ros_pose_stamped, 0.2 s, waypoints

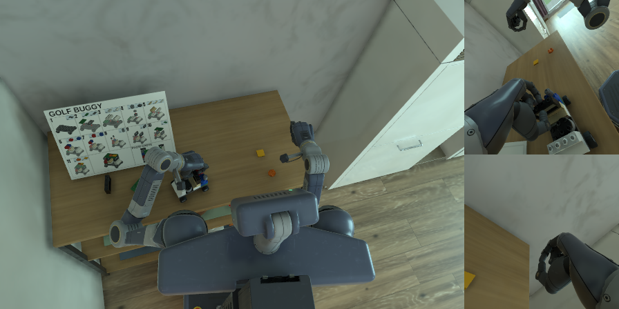R 521 -208 151, 50 0 -87, 86 9 50, 0, tips 17 40 105, 20 51 107, 7 44 67, -10 42 60, -22 40 55. L 375 181 93, 1 -2 -100, -43 90 -3, 8, tips 18 -31 106, 20 -62 107, 7 -45 63, -10 -43 56, -22 -41 51. Base. Camera -162 173 1268, 46 -11 -88, -6 -99 9
right_pose: {position: {x: 0.5207, y: -0.2076, z: 0.1506}, orientation: {x: 0.653, y: 0.711, z: 0.175, w: 0.192}}
right_gripper: {position: 0.0000}
right_thumb: {thumb_x: 0.0170, thumb_y: 0.0396, thumb_z: 0.1052}
right_index: {index_x: 0.0196, index_y: 0.0512, index_z: 0.1073}
right_middle: {middle_x: 0.0068, middle_y: 0.0442, middle_z: 0.0675}
right_ring: {ring_x: -0.0100, ring_y: 0.0416, ring_z: 0.0604}
right_little: {little_x: -0.0217, little_y: 0.0403, little_z: 0.0546}
left_pose: {position: {x: 0.3746, y: 0.1813, z: 0.0932}, orientation: {x: -0.223, y: 0.975, z: -0.013, w: 0.004}}
left_gripper: {position: 0.0076}
left_thumb: {thumb_x: 0.0180, thumb_y: -0.0306, thumb_z: 0.1058}
left_index: {index_x: 0.0197, index_y: -0.0619, index_z: 0.1070}
left_middle: {middle_x: 0.0067, middle_y: -0.0445, middle_z: 0.0629}
left_ring: {ring_x: -0.0099, ring_y: -0.0426, ring_z: 0.0561}
left_little: {little_x: -0.0217, little_y: -0.0414, little_z: 0.0510}
base: {forward: 0.0000, left: 0.0000, turn_left: 0.000}

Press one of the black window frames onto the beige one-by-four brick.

right_pose: {position: {x: 0.5206, y: -0.2078, z: 0.1506}, orientation: {x: 0.653, y: 0.711, z: 0.175, w: 0.192}}
right_thumb: {thumb_x: 0.0180, thumb_y: 0.0409, thumb_z: 0.1051}
right_index: {index_x: 0.0201, index_y: 0.0496, index_z: 0.1067}
right_middle: {middle_x: 0.0067, middle_y: 0.0442, middle_z: 0.0672}
right_ring: {ring_x: -0.0102, ring_y: 0.0418, ring_z: 0.0604}
right_little: {little_x: -0.0208, little_y: 0.0401, little_z: 0.0541}
left_pose: {position: {x: 0.3742, y: 0.1813, z: 0.0964}, orientation: {x: -0.222, y: 0.975, z: -0.013, w: 0.004}}
left_gripper: {position: 0.0170}
left_thumb: {thumb_x: 0.0171, thumb_y: -0.0254, thumb_z: 0.1060}
left_index: {index_x: 0.0176, index_y: -0.0692, index_z: 0.1072}
left_middle: {middle_x: 0.0067, middle_y: -0.0430, middle_z: 0.0695}
left_ring: {ring_x: -0.0099, ring_y: -0.0399, ring_z: 0.0606}
left_little: {little_x: -0.0212, little_y: -0.0393, little_z: 0.0550}
